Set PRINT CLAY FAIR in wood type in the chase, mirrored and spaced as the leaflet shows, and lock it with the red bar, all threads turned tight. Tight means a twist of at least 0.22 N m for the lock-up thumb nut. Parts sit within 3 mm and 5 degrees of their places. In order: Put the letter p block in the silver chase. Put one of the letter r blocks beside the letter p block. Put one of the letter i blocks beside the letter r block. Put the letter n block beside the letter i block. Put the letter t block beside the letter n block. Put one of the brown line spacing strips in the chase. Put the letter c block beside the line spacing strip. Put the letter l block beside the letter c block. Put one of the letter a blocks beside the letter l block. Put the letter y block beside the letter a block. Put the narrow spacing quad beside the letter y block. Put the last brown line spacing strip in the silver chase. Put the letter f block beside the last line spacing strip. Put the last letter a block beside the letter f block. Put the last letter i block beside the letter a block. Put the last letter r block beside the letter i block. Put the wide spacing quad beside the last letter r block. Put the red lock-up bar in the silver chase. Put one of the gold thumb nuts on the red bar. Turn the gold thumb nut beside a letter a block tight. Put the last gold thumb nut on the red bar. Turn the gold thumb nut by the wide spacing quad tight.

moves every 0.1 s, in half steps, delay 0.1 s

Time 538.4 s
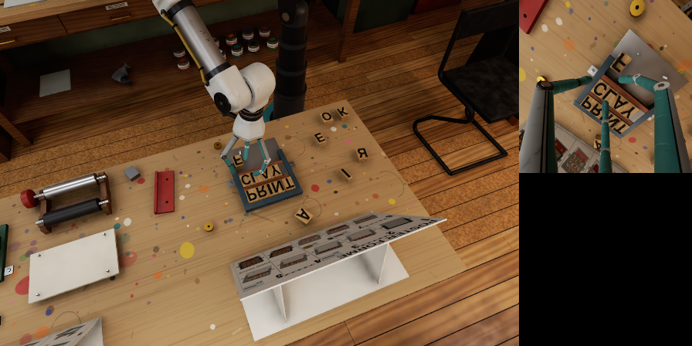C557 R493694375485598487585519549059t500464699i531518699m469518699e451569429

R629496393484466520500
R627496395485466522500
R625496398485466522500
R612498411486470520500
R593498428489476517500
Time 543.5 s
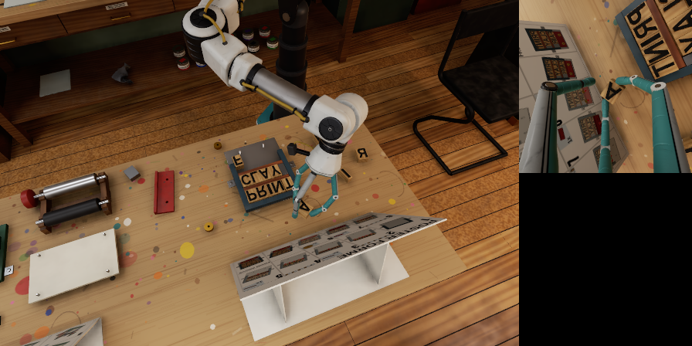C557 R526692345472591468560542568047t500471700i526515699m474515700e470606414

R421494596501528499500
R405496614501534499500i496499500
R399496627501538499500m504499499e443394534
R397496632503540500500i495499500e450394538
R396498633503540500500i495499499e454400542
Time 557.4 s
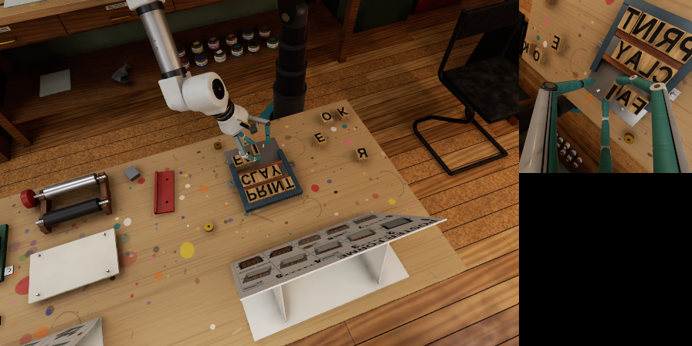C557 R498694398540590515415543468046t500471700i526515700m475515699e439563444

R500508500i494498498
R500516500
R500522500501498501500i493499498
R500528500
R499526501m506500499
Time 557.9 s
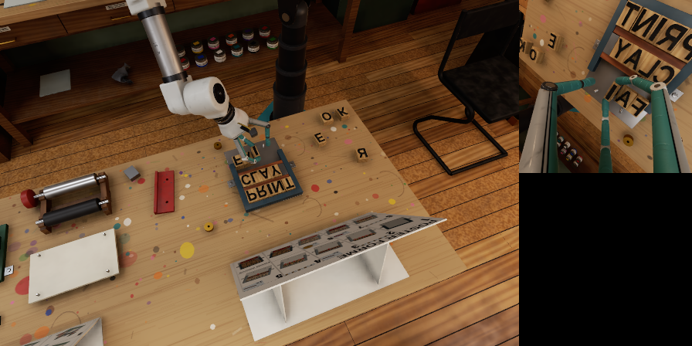C557 R498697398539591516415542468046t500471700i526514700m475515700e440565442

R499524501
R497516500
R497510500
R501502501t500495500i498503499m501502499
R506498506t500494500i500504499m500503499
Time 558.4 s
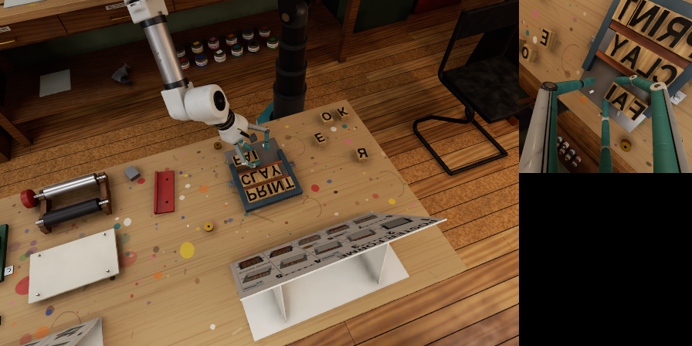C557 R497701398539591516415542468048t500469700i526515699m474516700e440568440

R509494505m499503499
Ri501502499m499502499
Rm498501500
Ri502500500m498500500
Ri503499501m498499501
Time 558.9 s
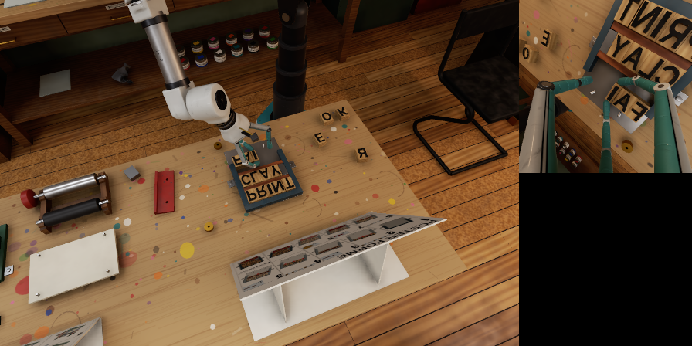C557 R498701398539591516415542468056t500465700i528518698m471519699e440567440

Rm498499501
hold
R500488503
R501478501
R504462501
R511452503503502500500t500499500i501500500m499500500
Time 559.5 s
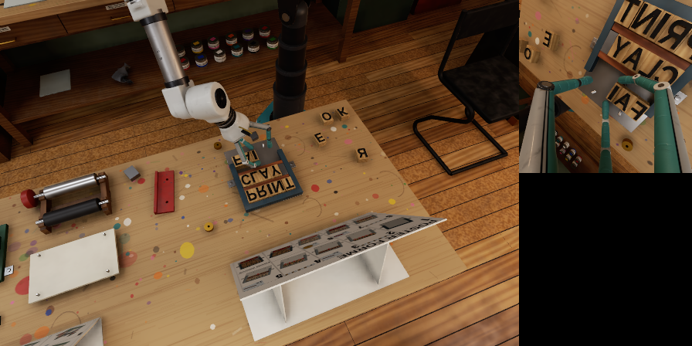C557 R499698398539591516415542468057t500465700i530518699m469518700e440566441

R534454502510502495500
R564460500517504491500
R602468497522506488500
R630474496527506487500
R650478499525508488500
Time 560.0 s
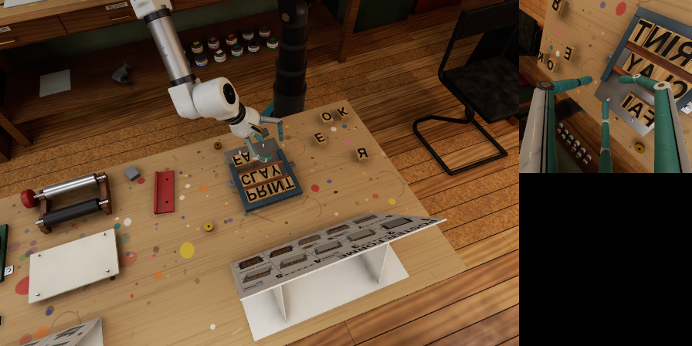C557 R516690398545585526417551477059t500464700i531518699m469518700e443567438

R660482500520510491500
R664488504513512495500
R666494505506514500500
R667500510497514503500
R666504511490516507500
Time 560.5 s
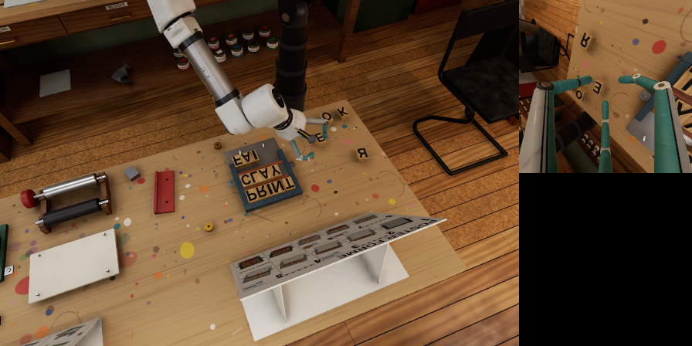C557 R549689398549583528416553487059t500464700i531518699m469518700e452578426

R662510515485516510500
R653512516479518513500
R636516513475518512500
R615516510475516512500
R582512506478514509500
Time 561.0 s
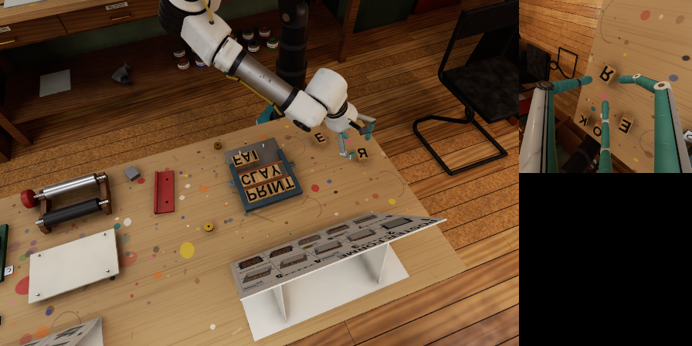C557 R575692400544589512411545490059t500464700i531518699m469518700e463598417

R554508504
R527504504492506503500
R510500504496502502500
hold
hold
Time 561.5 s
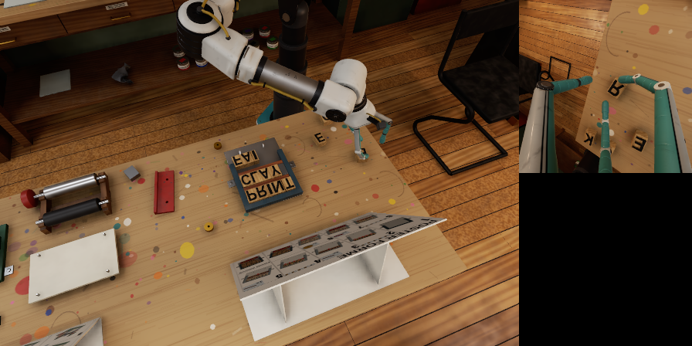C557 R582694399542591504410542491059t500464700i531518699m469518700e468605415

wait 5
R499498504
hold
hold
R500504506
R502512504
R502528504
R503540503500498500500
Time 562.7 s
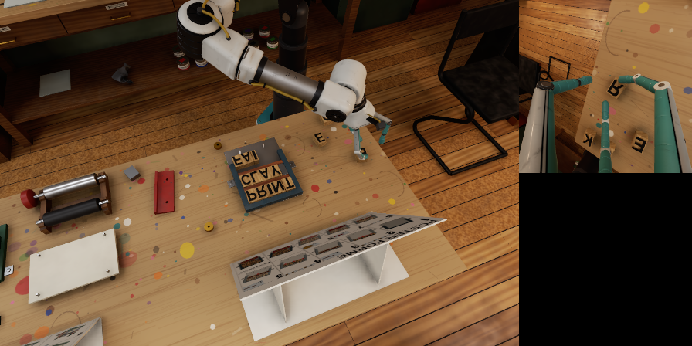C557 R582697399542591504410542490059t500464700i531518699m469518700e468605415

R502540504
R500532503t500503500i498499500m503499500
R499518501t500505499i494497499m506497499
R497508503t500514497i483490496m517490496
Rt500502500i498499500m502499500
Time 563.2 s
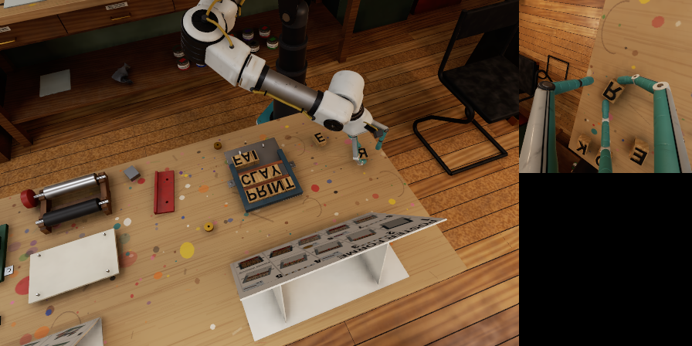C557 R582702399542591505410542490045t500471698i526514698m474514699e469608415

R497498503t500505499i492497498m509496498
Rt500496502i500503502m500503501
Rt500498501
hold
Ri498501500m501502500
R499496504m502501500
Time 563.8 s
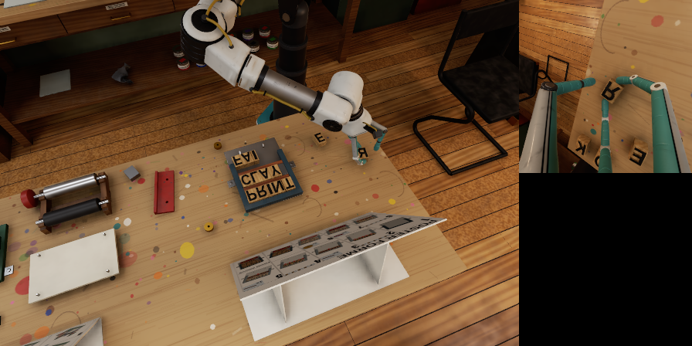C557 R582702399542591505410542490048t500471699i527515700m473515700e469608415

R499488504
R499468504i498500499
R500448503i497500499
R500440503m503499500
R500446503
R502462504i497499499
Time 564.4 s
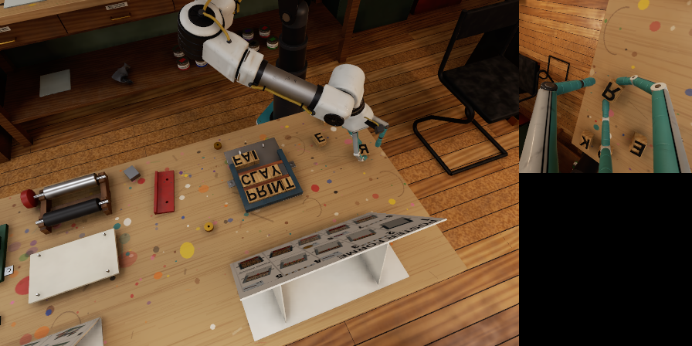C557 R582694399542591505410542490048t500470699i526516700m473516700e468604415

Rm503499499
R500490503
Ri497499500m504499499
Rm504499499
Rm504498499
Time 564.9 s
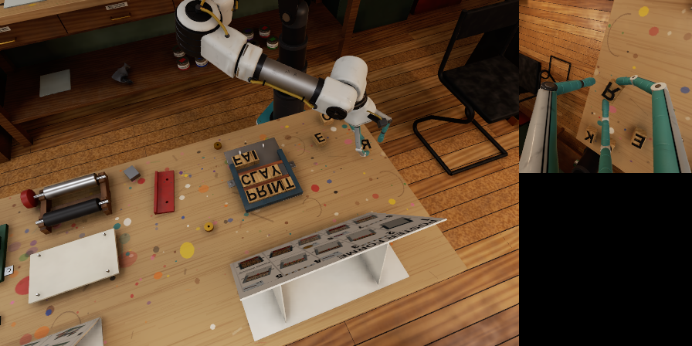C557 R582692399542591505410542490047t500470699i526515700m474515700e467604415

Ri497498499
Ri496498499
R500496503500502500500
R494496503501506501500
R486494500506516506500m504499499
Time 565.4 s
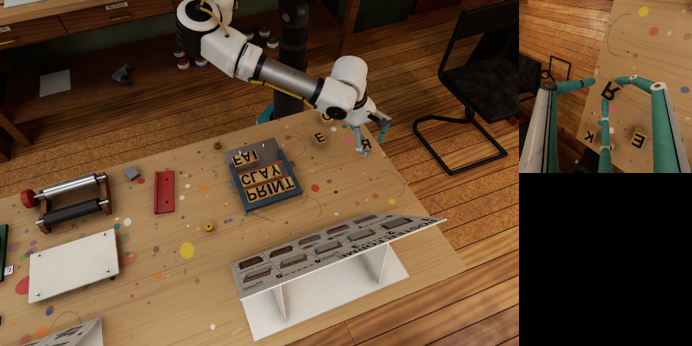C557 R582692399542591505410542491047t500470699i526514700m474514700e467603415

R466494498512538514500
R443494496519562521500
R419496495525588529500
R399498493526606533500i495500499m504500499
R389500492524618536500
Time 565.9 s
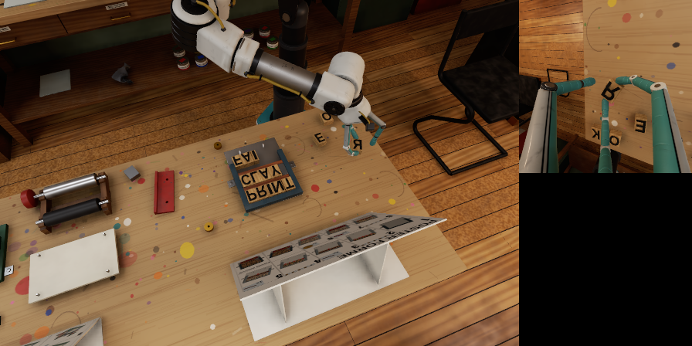C557 R569692398530596501411527536046t500470699i526514700m474514699e464598416

R382500493519624538500
R380498493512628536500
R377498496507630534500
R374496499498630531500m505500499e478458518
R374496502492630531500i495499499
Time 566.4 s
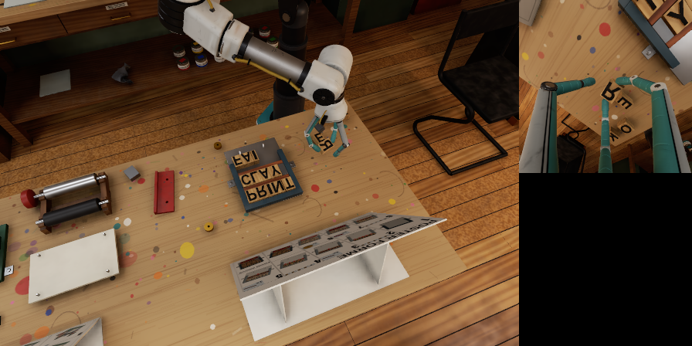C557 R543693396504600495470506595047t500470699i526515699m474515699e459588419

R374494505484630529500m505500500
R374494508480630527500
R376496512471628525500
R377496513467626524500m506499499
R386500516461620521500
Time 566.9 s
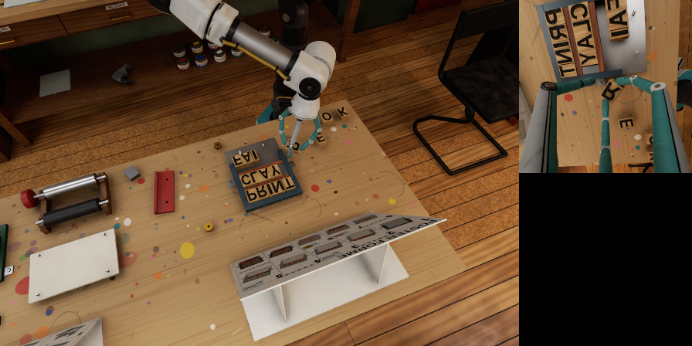C557 R515692396478597489554522581047t500470699i526515699m474515700e455579423

R396504517461608518500m506498499
R420506515466584515500
R445508511473558511500
R469506506485532507500
R487504505492516503500i494499499m506499498
